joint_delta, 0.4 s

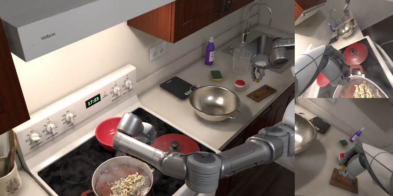R joints 70 106 -76 125 -114 55 -116, 488 -425 161, 0 -1 -100, 96 -27 0, 10, tips 16 34 134, 26 57 135, 8 63 136, -11 47 60. L joints 73 102 -83 86 -36 71 97, 515 485 245, 0 0 -100, -33 94 0, 56, tips 13 -15 134, 26 -87 135, 7 -87 135, -11 -43 71. Torso joints 790. Base. Camera -188 1194 1248, 56 -57 -60, -72 -69 -1

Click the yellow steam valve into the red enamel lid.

R595403492556505578541490t501526490i497489495m498484493r499500500 L501500500500500501500499t500500500i500500500m499500500r500500499 T499 B500500500
